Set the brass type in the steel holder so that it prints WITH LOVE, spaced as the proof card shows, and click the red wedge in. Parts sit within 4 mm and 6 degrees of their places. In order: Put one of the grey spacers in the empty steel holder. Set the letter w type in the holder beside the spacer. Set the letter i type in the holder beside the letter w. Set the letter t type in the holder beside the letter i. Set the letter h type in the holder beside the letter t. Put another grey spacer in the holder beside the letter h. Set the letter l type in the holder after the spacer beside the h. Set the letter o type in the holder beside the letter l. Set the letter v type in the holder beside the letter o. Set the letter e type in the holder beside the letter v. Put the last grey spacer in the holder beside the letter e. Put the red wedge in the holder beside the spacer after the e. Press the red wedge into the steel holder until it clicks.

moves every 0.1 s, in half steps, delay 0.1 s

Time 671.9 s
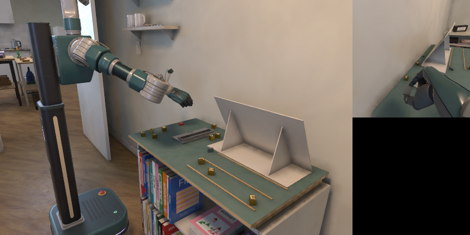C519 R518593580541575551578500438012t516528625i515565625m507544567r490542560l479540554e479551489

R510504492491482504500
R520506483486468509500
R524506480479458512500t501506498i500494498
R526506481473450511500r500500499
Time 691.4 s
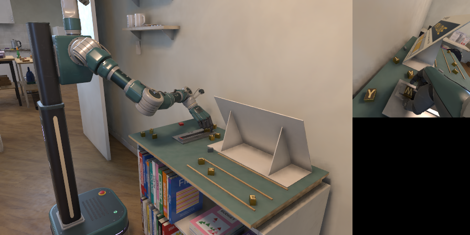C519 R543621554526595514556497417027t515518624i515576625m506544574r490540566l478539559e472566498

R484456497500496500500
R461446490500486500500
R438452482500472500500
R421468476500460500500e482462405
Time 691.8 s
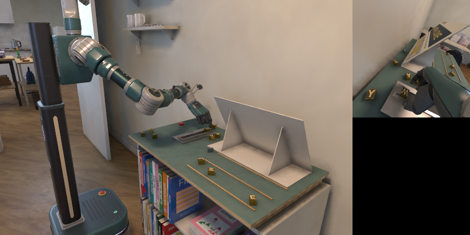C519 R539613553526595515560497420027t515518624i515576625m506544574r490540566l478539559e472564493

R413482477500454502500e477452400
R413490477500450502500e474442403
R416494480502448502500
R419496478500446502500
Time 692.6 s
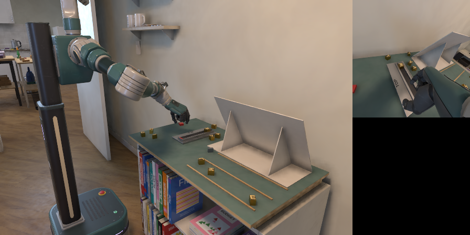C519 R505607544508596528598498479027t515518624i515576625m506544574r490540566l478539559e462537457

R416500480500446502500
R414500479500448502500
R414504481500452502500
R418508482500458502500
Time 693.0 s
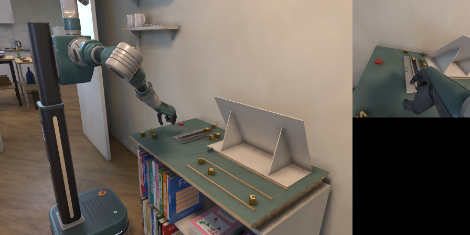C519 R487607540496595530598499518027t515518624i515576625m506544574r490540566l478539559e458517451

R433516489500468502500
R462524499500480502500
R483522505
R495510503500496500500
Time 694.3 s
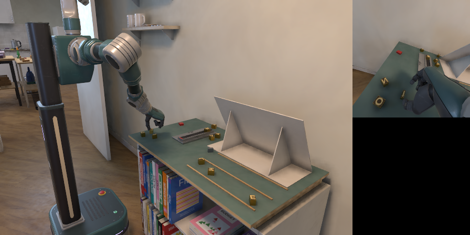C519 R473612537487595527591500542027t515518624i515576625m506544574r490540566l478539559e457513450

hold
hold
R498510502
R497522504500498500500
R497538507500496500500
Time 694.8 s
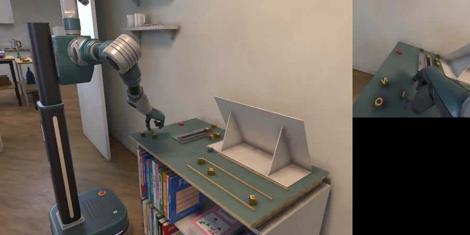C519 R473613538487595527591500542027t515518624i515576625m506544574r490540566l478539559e458514450

R494546511500494500500
R494540511500494500500
R495528507500496500500
R497514504
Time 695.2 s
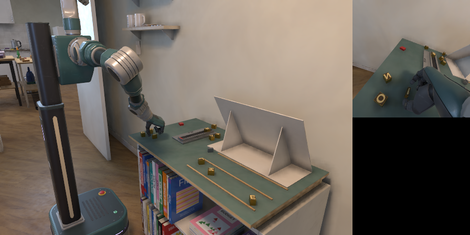C519 R472622539486595527589500546027t515518624i515576625m506544574r490540566l478539559e458523451

hold
hold
R498498502
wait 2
Rt500505500i500495500
hold
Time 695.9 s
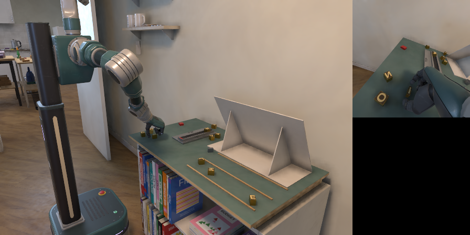C519 R472623540486595527589500546027t515518624i515576625m506544574r490540566l478539559e458525451

Ri500495500
Rt500503500i500495500
Rt500503500
Rt500503500i500495500
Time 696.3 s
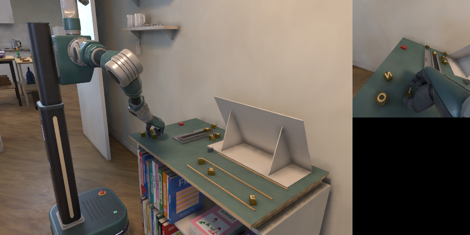C519 R472623540486595527589500546019t515523624i516569625m506544574r490540566l478539559e458525451

Rt500504500i500495500
Rt500504500i500495500
Rt500504500i500495500
Rt500501500i500498500
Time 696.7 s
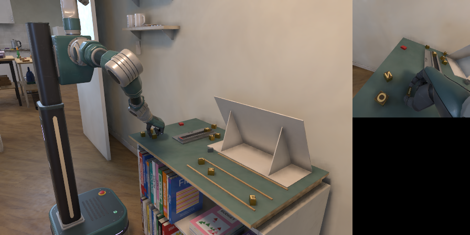C519 R472623540486595527589500546013t516527624i516564626m506544574r490540566l478539559e458525451

Rt500505499i500494498m500500499r500500499
Rt500509498i501490497m500500497r500500497l501500497
R498490502t500511497i501489496
R498476502t501513497i502488497m500500497r500500497
R511458504500506498500m500500497r500500497l501501498
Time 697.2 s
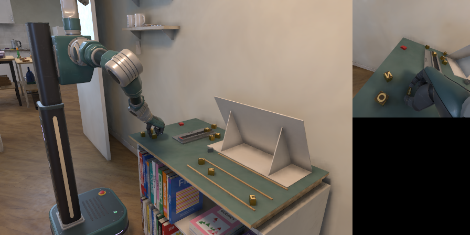C519 R472622540486595527589500546011t515527624i515563625m506544572r490540563l479539557e458524451

R531446506500516500500m500500497l501501498
R553448510500528500500m500500497r500500497l500500498
R573464514500538500500m500500497l500500498
R580480516502546500500m500500497r500501497l500500498
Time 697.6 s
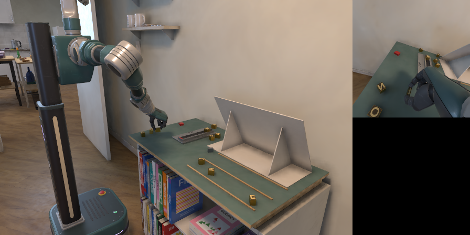C519 R479613541489595528593500536011t515527624i515563626m506544568r490540560l479540554e458519451

R579488515500552500500
R575490515500554498500m500500497r500501498l500501498
R573492514500554498500
R571494514500556498500
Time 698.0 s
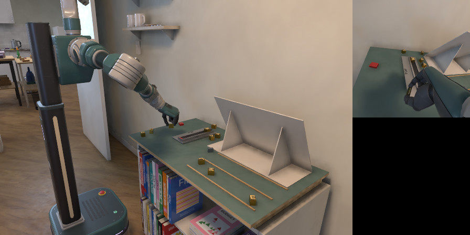C519 R496610544500595531600500500011t515528624i515563626m507544565r490541557l479540552e460530454

R569494513500556500500m500501499r499501499l500501499e521574549
R571494514500554500500e525570560
R572496516500554498500e524570566
R574498517500554498500e524566574
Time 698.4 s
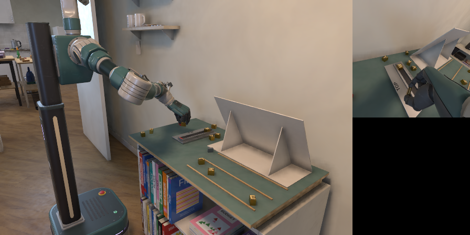C519 R513609547511595528592501461012t515528624i515563626m507545563r490542556l478542551e464546463

R577498515500554500500
R577502515498550500500
R573508514498542498500
R555516511500532498500
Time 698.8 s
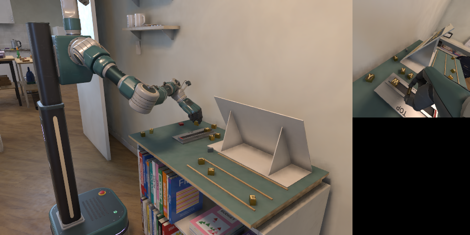C519 R530609550521595522570501429012t515528624i515563626m507545563r490542556l478542551e470559481

R527524505500520498500
R508522502498510498500
hold
hold
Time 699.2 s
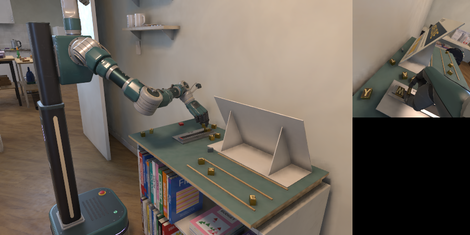C519 R538614551525595517557500418012t515528624i515563626m507545563r490542556l478542551e471564490

R498498502500500500500
hold
hold
R498498500
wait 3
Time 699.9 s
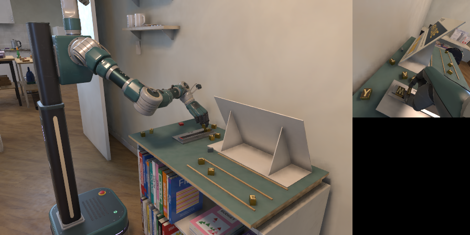C519 R538614551525595517557500418012t515528624i515563626m507545563r490542556l478542551e471564491

hold
R496496499
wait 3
R498506498511500506500
R499512496520500514500
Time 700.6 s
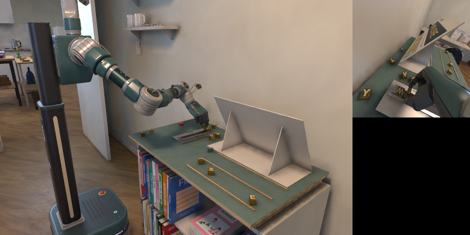C519 R538614551525595517557500418012t515528624i515563626m507545563r490542556l478542551e471564491

R499520496516500511500
R498524500507500505500e499500496
R498520500
R500510498
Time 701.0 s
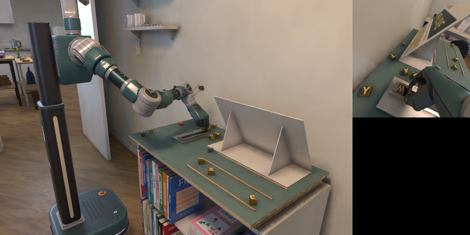C519 R538618551518595527556513418012t515528624i515563626m507545563r490542556l478542551e470564488

R502506498496500497500
R502506502491500494500
R503504507487500491500
R500500508488500489500
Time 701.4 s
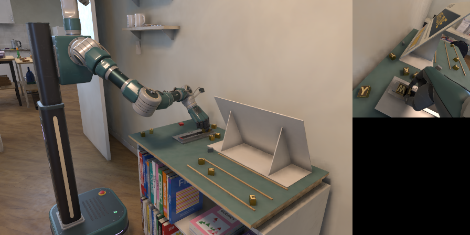C519 R538620551519595524556509418012t515528624i515563626m507545563r490542556l478542551e471565489

R498500508491500492500
R495502505
R495500503498500498500
R496500501
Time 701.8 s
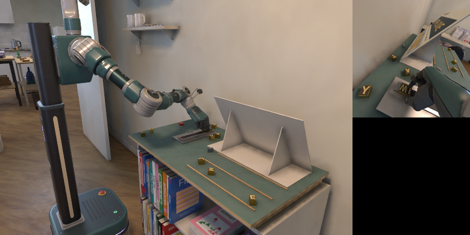C519 R539621552524595518557501418011t515528624i515563626m507545563r490542556l478542551e471566492

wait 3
Rt501506498i501494498
Rt499500500i500499500
Rt500499500i500501500
Rt500498500i500501500
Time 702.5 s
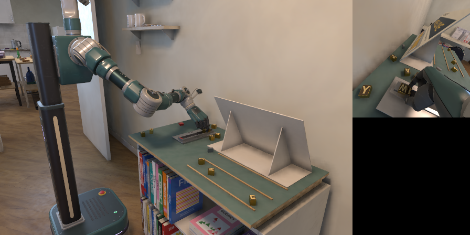C519 R539621552525595518557501418012t515527624i516564626m507545563r490542556l478542551e471566492

Rt500498500i500502500
Rt500497500i500503500
Rt500494500i500510500m500498503r500500503l500499503
Rt500496500i499510499m500499506r500499504
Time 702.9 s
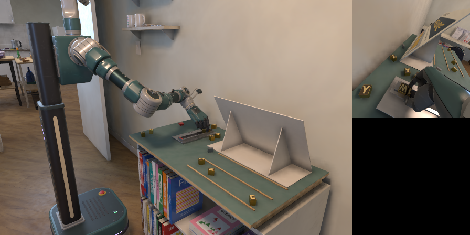C519 R539621552525595518557501418016t515525624i516566626m507545563r490542556l478542551e471566492

R500498500t500498500i499509499m500500506r501497505l501498506
Ri500501500m500500506r500499505l500499503
Ri500498500m500500505r500500504l500500503
Rm500499504r500501503l500500502
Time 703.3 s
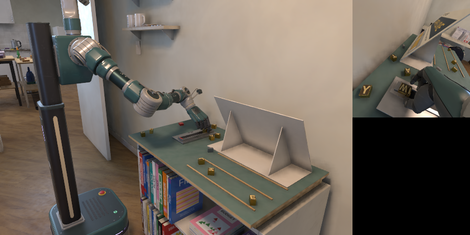C519 R539621552525595518557501418024t515521624i515576625m507544570r490540562l478540556e471566493

Ri500498500r500500502
R498496500r500500502l501500501
R498488500l501500501
R498476500
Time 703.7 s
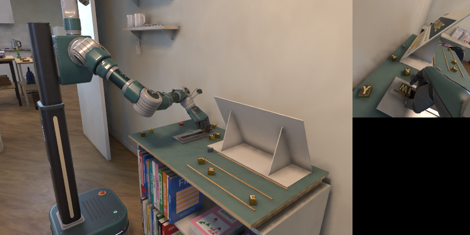C519 R539621552525595518557501418022t515521624i515573625m507543574r490540565l478540558e471566492

R502460502498496502500l500499501
R509444506495488503500
R528446516493476505500
R548466526488464508500
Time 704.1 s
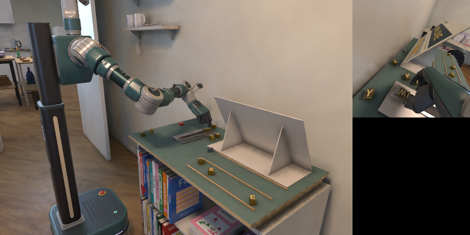C519 R541612553522596517562500421022t515521624i515573625m507543574r490540566l478539559e472563492

R562486528486454508500
R564498525484450507500e522474523
R562502514483448505500e521474518
R562502504481448502500
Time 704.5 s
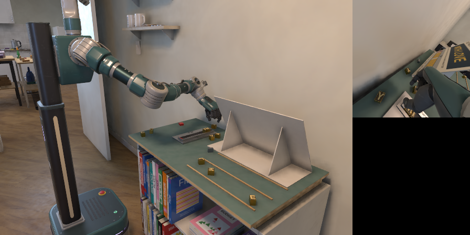C519 R554609558511599512584497447022t515521624i515573625m507543574r490540566l478539559e477558496

R561504492482450500500
R561504481482450500500
R555504470482452499500
R548504463486458497500
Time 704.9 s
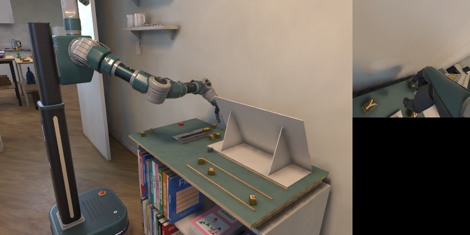C519 R567611555506600502598494482022t515521624i515573625m507543574r490540566l478539559e480554499

R538502463491468496500
R527500469493480497500
R514500480496490497500
R503500493498496498500
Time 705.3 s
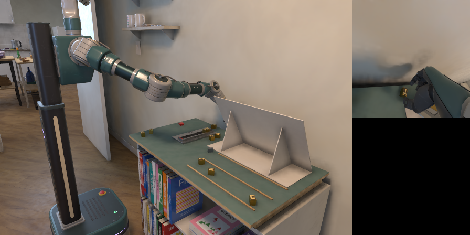C519 R575611548508600496600492503022t515521624i515573625m507543574r490540566l478539559e481551497

hold
hold
hold
hold
R500504500
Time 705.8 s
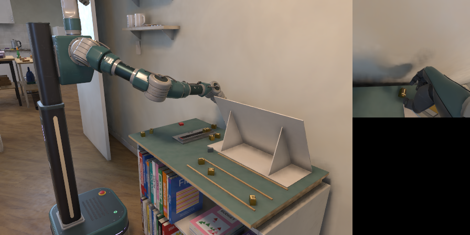C519 R576612547509599496600491504022t515521624i515573625m507543574r490540566l478539559e481551497

R502510500
R504520501
R506530499500502500500
R505536497
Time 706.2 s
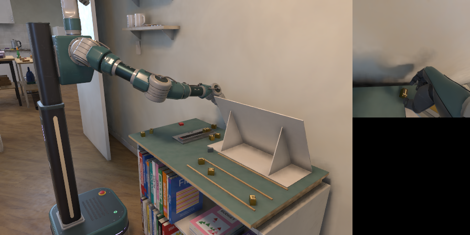C519 R577615547509600496600491504022t515521624i515573625m507543574r490540566l478539559e481552499

R502532498500502500500
R500524498
R498516500
hold
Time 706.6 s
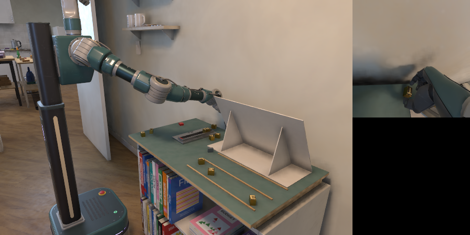C519 R578622547508600496600492502022t515521624i515573625m507543574r490540566l478539559e481554503

hold
hold
hold
R498498502
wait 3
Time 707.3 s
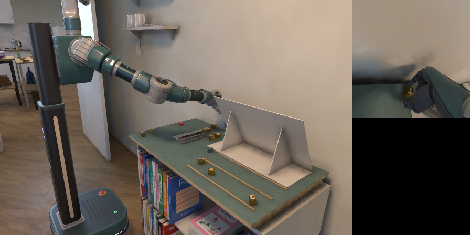C519 R578623547509600496600492502022t515521624i515573625m507543574r490540566l478539559e481555504

R498500500
R498502500502502500500
R498500500
hold
hold
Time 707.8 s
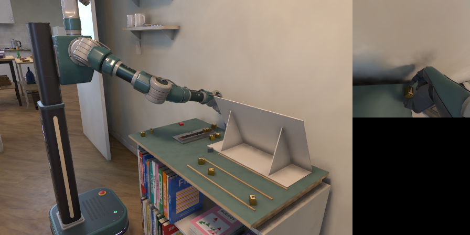C519 R578623547508600496600492501022t515521624i515573625m507543574r490540566l478539559e481555504

hold
Rt500503500i500498500
Rt500505500i500496500
Rt500505500i500496500
Rt500505500i500496500
Rt500504500i500496500
Rt500504500i500495500
